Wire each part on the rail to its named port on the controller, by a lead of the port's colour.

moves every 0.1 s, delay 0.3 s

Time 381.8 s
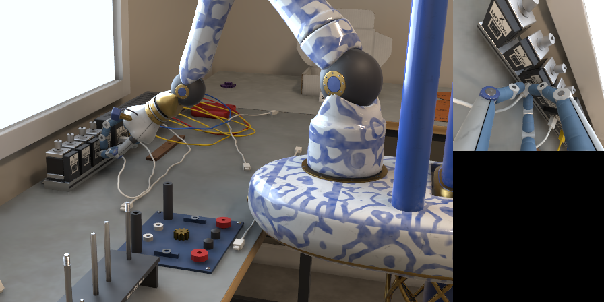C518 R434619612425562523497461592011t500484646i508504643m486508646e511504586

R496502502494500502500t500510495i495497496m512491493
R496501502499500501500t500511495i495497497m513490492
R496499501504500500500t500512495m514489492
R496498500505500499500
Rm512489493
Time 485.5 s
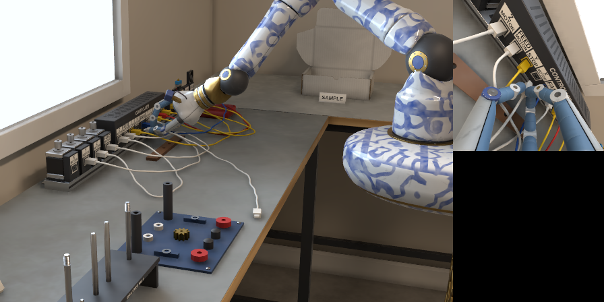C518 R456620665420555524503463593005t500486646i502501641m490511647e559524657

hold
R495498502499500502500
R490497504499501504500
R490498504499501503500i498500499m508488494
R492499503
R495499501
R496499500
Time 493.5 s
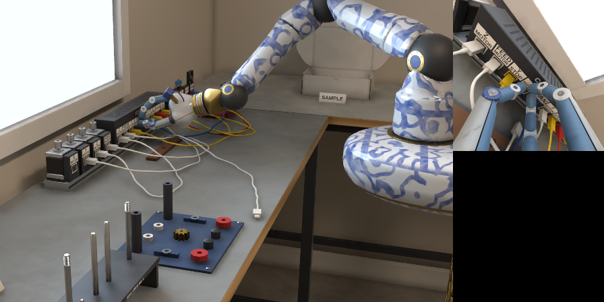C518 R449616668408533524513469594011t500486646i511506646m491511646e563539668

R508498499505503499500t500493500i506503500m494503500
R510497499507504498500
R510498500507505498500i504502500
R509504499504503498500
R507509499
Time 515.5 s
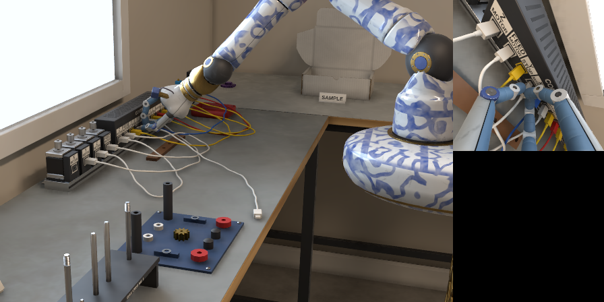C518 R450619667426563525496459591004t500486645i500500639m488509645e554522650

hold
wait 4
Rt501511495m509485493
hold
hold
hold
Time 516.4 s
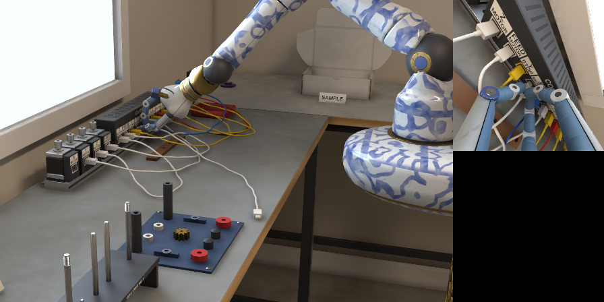C518 R450619667426563525496459591004t500486645i500500638m488509645e554522650

hold
hold
hold
hold
hold
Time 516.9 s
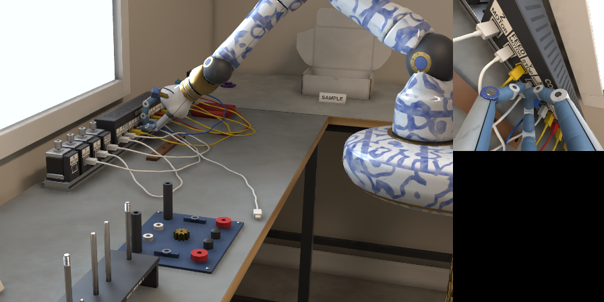C518 R450619667426563525496459591005t500485646i500500638m487508646e554522650

Rt501511495i502501502m508487494
Rt501510495m507488494
Rt501511495i502501501m509487494
Rt501508496i504502502m505491496
Rt501505498i507504504m503494498
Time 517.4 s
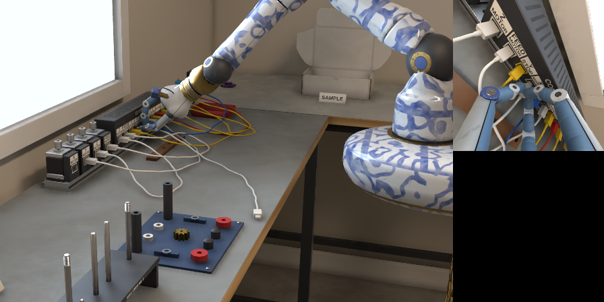C518 R450619667426563525496459591005t500485646i501501639m486508646e554522650

Rt501505498i506503503m504494497
Rt501505498
Rt501504498m504494497
R502500500500501500500t501503499i502501501m504495498
R505500499500502501500i502502501m503496498
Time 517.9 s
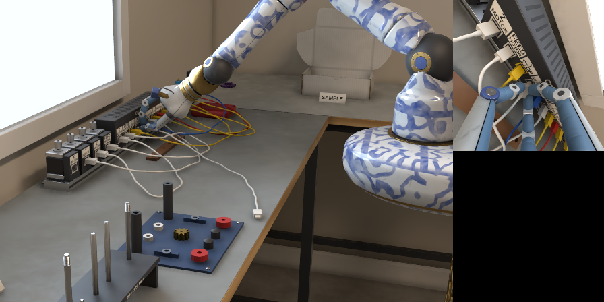C518 R450619667426563525496459591011t500485646i508504643m485508646e554522650

R510500497500504501500t500502499i503502501
R516500495500506502500m503497499
R523500495500508502500
R529500495500509502500
R535500495500509502500m503497498e512490504
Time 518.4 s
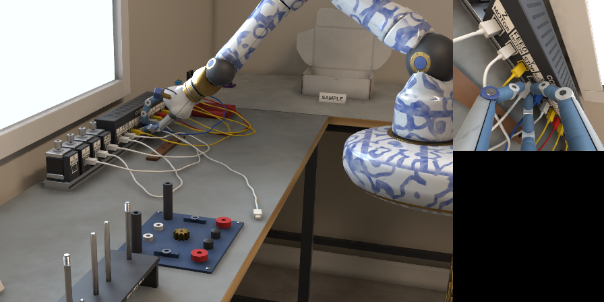C518 R453619666427562528500459591014t500484646i510506644m485508646e555521650

R541499497501509502500m504497498e514489506
R545499498501509502500t500503499i499499500e514488505
R546499499501510501500t500504498m505496497e513488502
R545501502500512501500t500505498i498499499m505495497
R542502506500515501500i497499499m506494497
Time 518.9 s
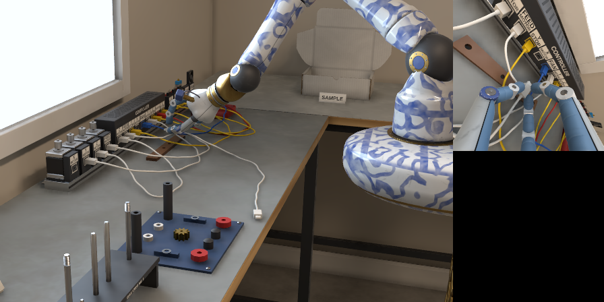C518 R473618664430558540517459590015t500484646i511507644m485509647e562515653

R540503510500518500500
R538504513500519499500
R537504514501520499500
R537504515501521500500
R536504515500521500500
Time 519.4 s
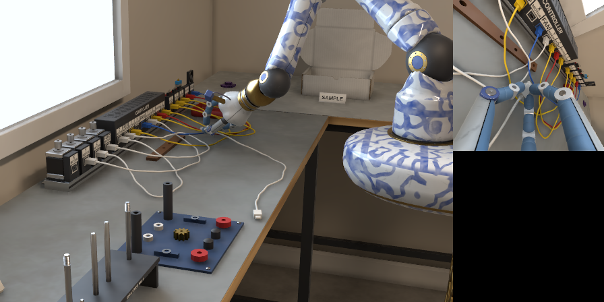C518 R493619667440558556538460583012t500485646i508505643m486509646e565512652

R537504515500521499500e499504503
R536504515500522499500
R534505515500521500500
R532506514500521500500
R529506513500521499500i501500500m504495497
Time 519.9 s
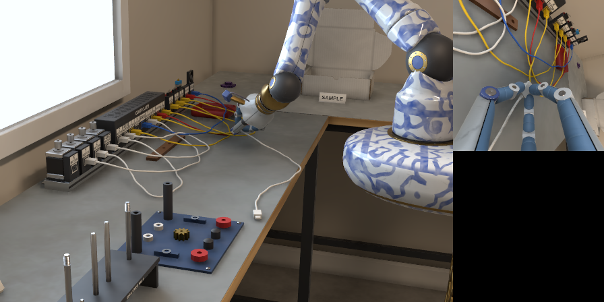C518 R515621675466558575567459562012t500484646i508505643m486509646e565513653

R525507511500520499500
R521508510500519500500
R516510508500515500500t500504499i502501501m503495499
R510511505500509500500t500503499i503501501m502496499e495514507
R505510502i502501501e496512506
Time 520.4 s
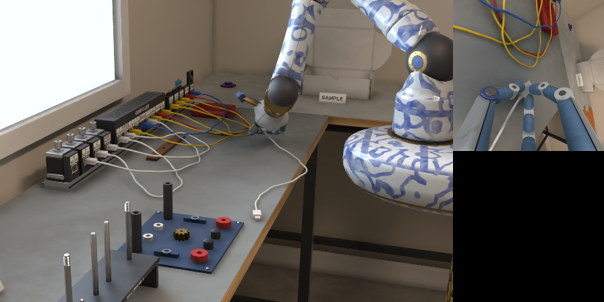C518 R530624681494558582585459535012t500485646i509505643m486509646e563516655

R502508501500502500500e497509504
R500504500
hold
R500500500
hold
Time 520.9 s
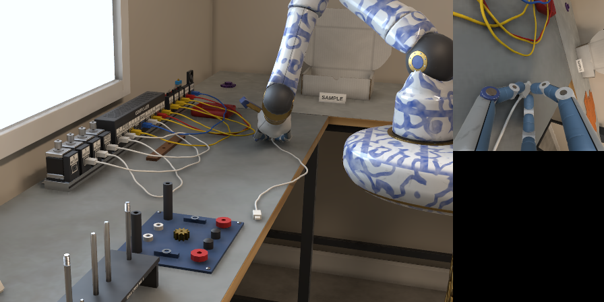C518 R533629683502558582587459527014t500485646i511506644m486509647e562521657

hold
Rt500502499m501497499
R500499500t500501500m500499500
Rt500499500i501500500m499500500
R500499500t500498500i502501500m499501500
Rt500498500m498501500
Rt500497500i503502500m498501500
Rm498501500
Rt500498500i503502501m498500500
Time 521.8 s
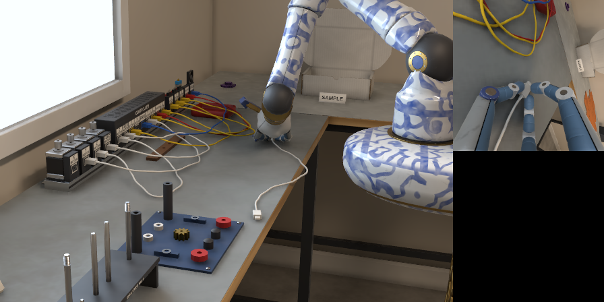C518 R533628683502558582587459527016t500483646i512506644m485510647e562521657

Ri503502502
Rt500499500
Ri502501501
hold
Rt500499500
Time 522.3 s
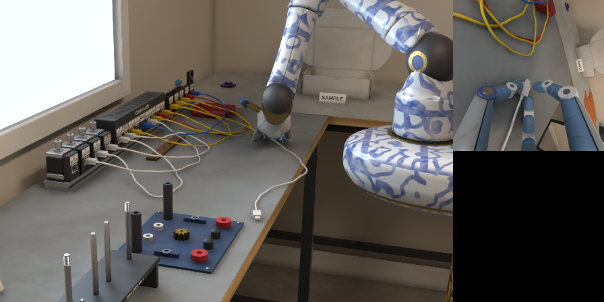C518 R533628683502558582587459527023t500480646i515509645m482511647e562521657

R500500500500499500500
R501500500500496500500
R501500500500491500500
R502500501500486500500t500499501
R502500501500483500500
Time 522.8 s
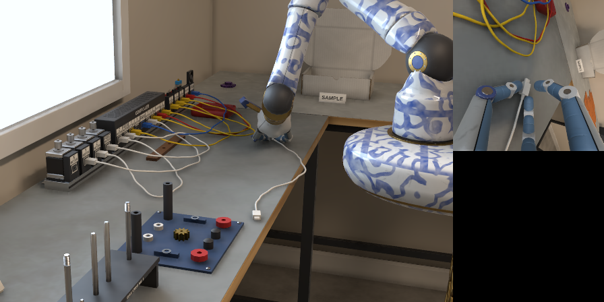C518 R533628683501558582587459528025t500480646i517510646m482511647e562521657

R502500501500482500500
R502500500500482500500
R502501500500487500500t500498500
R502502500500492500500
R501503500
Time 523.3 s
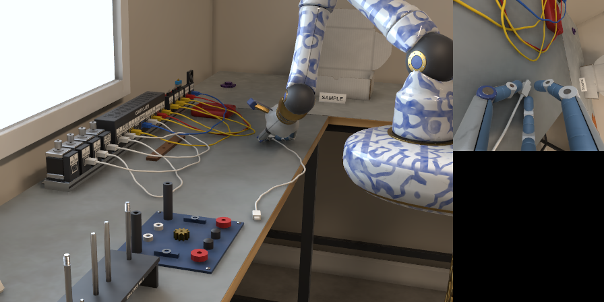C518 R533628683479557579577459550025t500480647i517510646m482511647e566518658

hold
Rm499500500
hold
Rt500499502i499500501m501498500
R500502500t500502501i497498500m503497500
R500503500t500503501
R500504501t500502499i496498498m504497498
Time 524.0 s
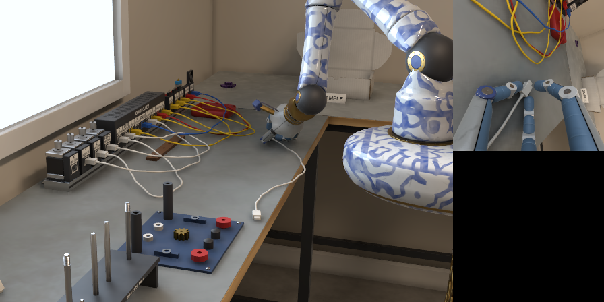C518 R534629683471557577571459557024t500481646i517510646m483511647e568517659

Rt500504498i492496496m507495496
R501503501t500506497i490494495m510492494
Rt500505498
R501499501
R501495501i498499499m507491495e505495500
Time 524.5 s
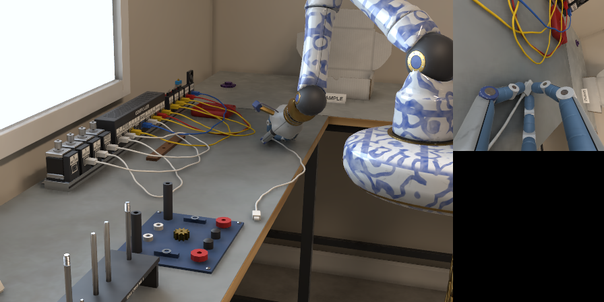C518 R533629683471557577571459557013t500485645i511506644m487510646e568517659

R500488500t500505498m506491496e508488496
R500481500t500503499i503502502m502493499e510481491
R500478500t500501500i506504503m499495500e512477489
R500479500i505503503e512479489
R500486500t500502499e507486492
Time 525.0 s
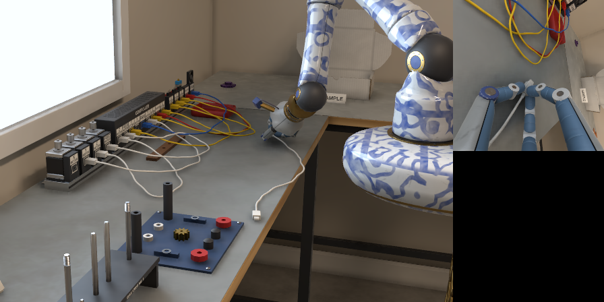C518 R534626683471557577571459557008t500485645i505502641m489510645e570515659

Re503494497
hold
hold
hold
R494498498500498500500
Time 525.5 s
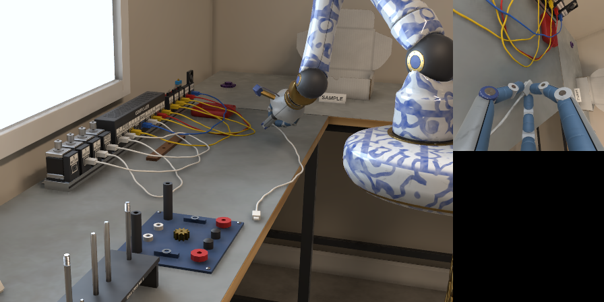C518 R534619683471557577571459557014t500483646i510506644m486508646e574507654

R486495496501495500500t500505498i498499499m504496497
R474490493502491501500m505495497
R464486490502487502500t500506498i497498499m506495497
R457485488502484503500i498499499
R453486487502482502500i498499499m506494497
R451490487501482502500t500507497i497498498m507492496e498500499
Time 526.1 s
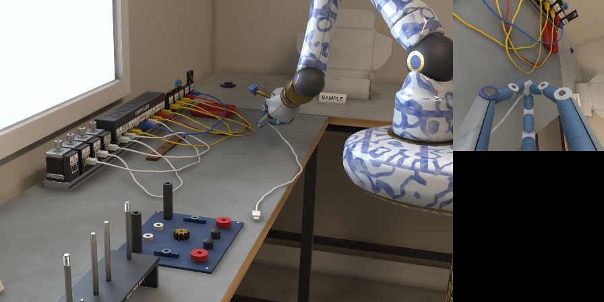C518 R526616681464556575566459563012t500484646i508505644m487508646e573505652

R450494487500482502500t500508496i496498498m508491495e498504503
R450497488499481502500t500509495i495497497m510490494e496507505
R449499488499481501500t500511495i495497497m511489493e494508505
R449500487499482500500t500511495i495497497m512488492e492511505
R449501487499484500500
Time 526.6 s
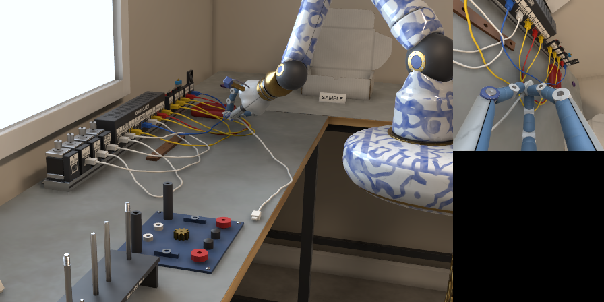C518 R503611675443553563548459578008t500485646i505503642m487509646e572505650

R449502487498486499500
R449503488498487499500i498499499m511487492
R454506490498488498500
R462510493498489498500
R472513498498490498500
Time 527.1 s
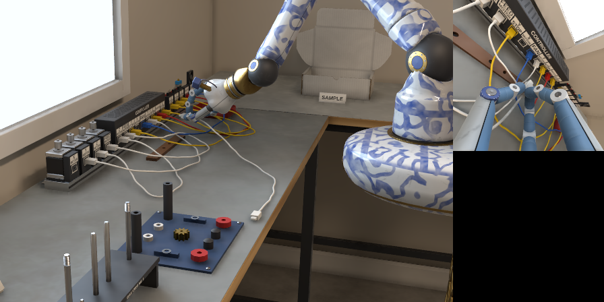C518 R476611668428554543523460589005t500485646i501501640m488509646e566510651

R480514502499491498500
R488512503499493499500
R493508502499495500500
R497504501t500509496i501500500m508487494
Rt500507496i502502501m506488495
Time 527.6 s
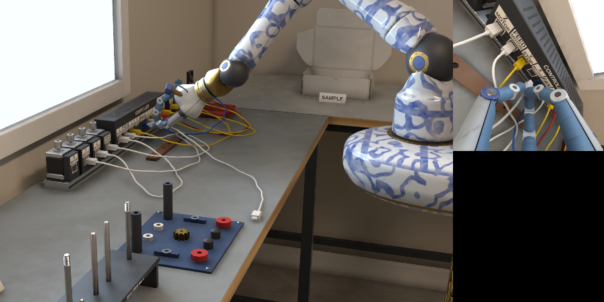C518 R457617666423558527504462593005t500485646i501501640m488509646e559521654

hold
Rt500506497i504502503m504491497
Rt500505498i505502503m503493498
hold
Ri502501501m504493497
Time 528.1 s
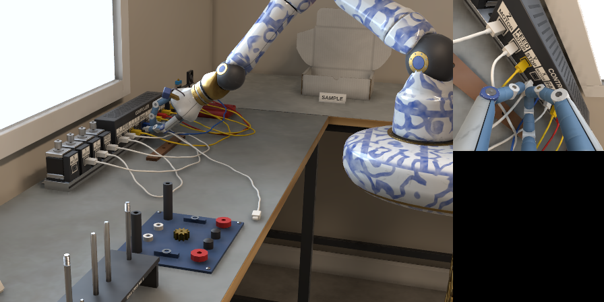C518 R455619666422558524501463593007t500485646i502502641m487508646e559522655

hold
R500500501501500500500
R497502501504499503500
R495503501507499507500
R494502501506499506500
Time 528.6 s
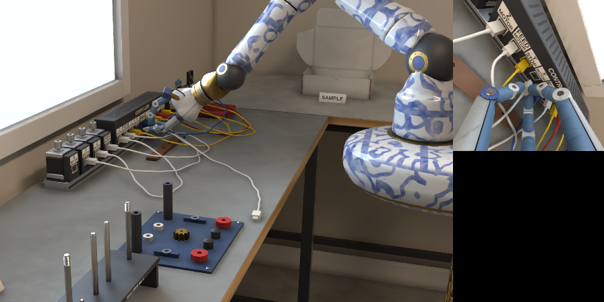C518 R455619666422558524501463593011t500484646i507504643m486508647e559522655

R494500501
R494499501
R495500501
R497500501
R498499500
